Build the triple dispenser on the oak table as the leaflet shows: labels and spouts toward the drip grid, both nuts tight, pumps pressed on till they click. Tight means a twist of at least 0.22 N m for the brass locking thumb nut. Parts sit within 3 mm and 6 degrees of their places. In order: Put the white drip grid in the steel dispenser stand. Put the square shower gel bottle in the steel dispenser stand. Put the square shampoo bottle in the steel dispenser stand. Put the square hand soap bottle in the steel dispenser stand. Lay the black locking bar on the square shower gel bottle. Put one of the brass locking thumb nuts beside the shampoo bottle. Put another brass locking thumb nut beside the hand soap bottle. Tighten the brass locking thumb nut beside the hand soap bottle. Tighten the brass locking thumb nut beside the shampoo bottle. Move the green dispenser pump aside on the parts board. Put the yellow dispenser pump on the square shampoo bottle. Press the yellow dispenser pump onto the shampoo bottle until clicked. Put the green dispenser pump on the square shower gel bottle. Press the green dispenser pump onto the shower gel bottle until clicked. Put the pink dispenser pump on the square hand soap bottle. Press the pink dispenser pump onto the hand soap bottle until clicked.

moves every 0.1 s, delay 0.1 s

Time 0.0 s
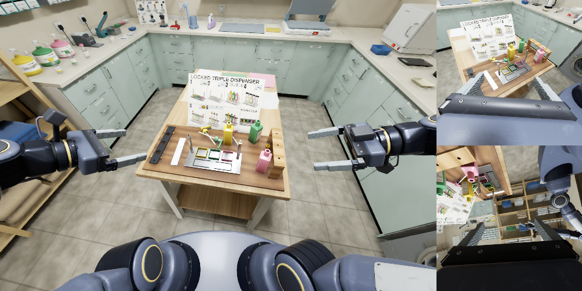C550 R564584318414547520474493404110e584537237 L440584324560550563571504430110e432541215

hold
B505503503
B515510511
R498500502 B525517519
B529519522
B523515518
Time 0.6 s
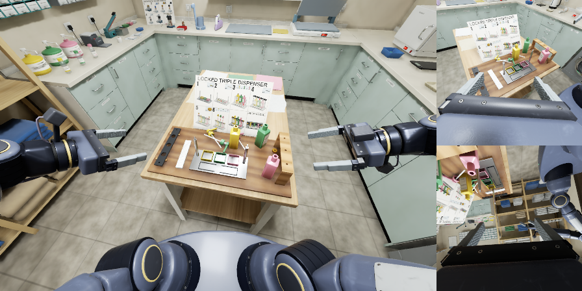C549 R564584319414547520474493404110e584537235 L440584324559550563571504430110e432541214

hold
hold
hold
hold
hold
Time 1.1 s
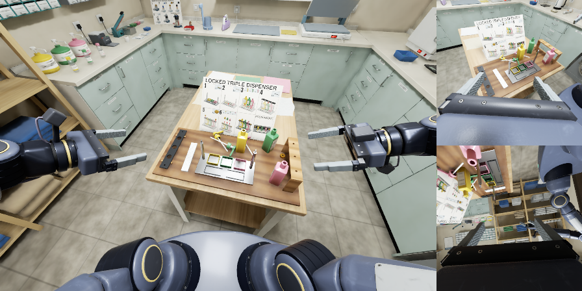C549 R564584318414546520474493404110e583537238 L440584324560550563571504430110e431541215

hold
hold
R498500500500499500460 L500500500500500501500
R489505502502497497460 L498500507499502504500
R478511506504494494460 L496501516499503508500
